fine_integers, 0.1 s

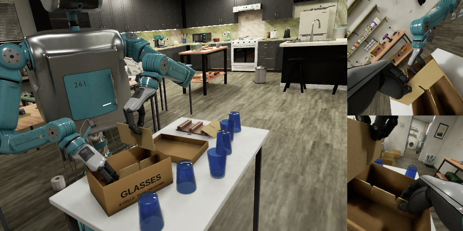R 462 -87 73, 0 44 -90, 100 0 0, 6, tips 15 36 125, 21 58 125, 4 57 125. L 479 18 211, -1 0 -100, -31 95 0, 0, tips 15 -40 123, 22 -51 125, 4 -51 125. Base. Camera 1121 -294 498, -77 55 -33, 60 79 -8
46183,-8691,7252,-19745,-19670,-4542,610,1483,3632,12487,2111,5754,12544,416,5730,12488,47946,1767,21052,4908,-30965,-32,0,1516,-3959,12341,2154,-5085,12497,374,-5114,12506,0,0,0

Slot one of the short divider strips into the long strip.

46185,-8700,7245,-19746,-19670,-4542,634,1468,3645,12486,2109,5736,12489,417,5741,12472,47942,1820,20628,4913,-31016,175,0,1909,-7028,10740,1947,-3045,11351,488,-3976,11880,2,17,4
